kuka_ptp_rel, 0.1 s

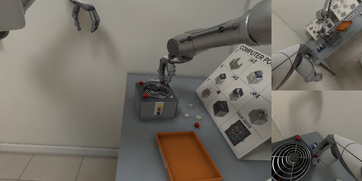R joints 55 54 -85 104 60 -26 8, 605 -140 109, 3 4 -100, 45 89 5, 9, tips 16 37 134, 25 62 134, 7 63 134, -11 45 62. L joints 15 40 -4 133 65 -94 -9, 502 256 270, 0 0 -100, -56 83 0, 49, tips 13 -18 134, 25 -84 135, 6 -84 135, -11 -84 131. Torso joints 849. Base. Camera -1 -447 438, 69 52 -50, 63 -77 7

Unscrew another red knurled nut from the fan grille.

R: PTP_REL {A1 1.41, A2 -0.89, A3 1.14, A4 -2.37, A5 13.58, A6 -3.14, A7 -16.24}
R: GRIP(0.0)
R: SET_thumb({thumb_x 0.1, thumb_y -0.6, thumb_z 1.0})
L: PTP_REL {A1 0.07, A2 -0.01, A3 -0.04, A4 0.04, A5 -0.02, A6 -0.05, A7 0.09}
L: GRIP(49.4)
